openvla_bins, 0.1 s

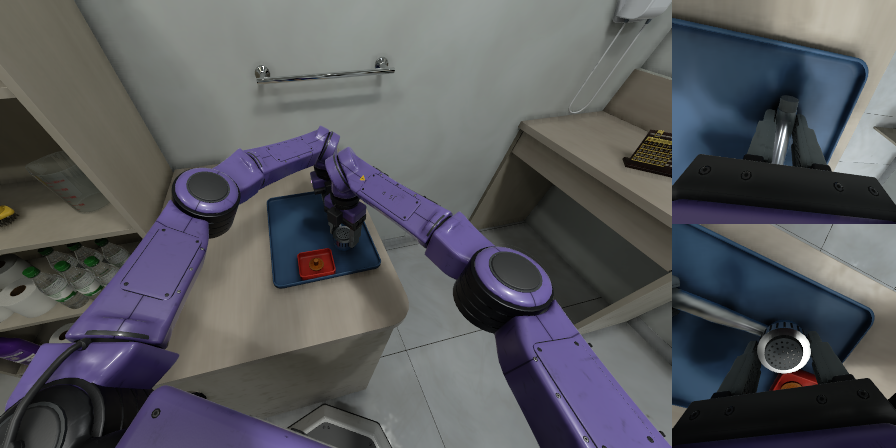R 22 29 677, 0 68 74, 73 50 -46, 59. L -13 -62 792, 9 66 75, 97 -23 9, 24. Base. Head 16 48. Camera 565, 0 -67 -74

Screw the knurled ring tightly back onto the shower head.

128 128 128 128 156 159 135 128 128 128 128 128 129 38 128 128 128 128 128
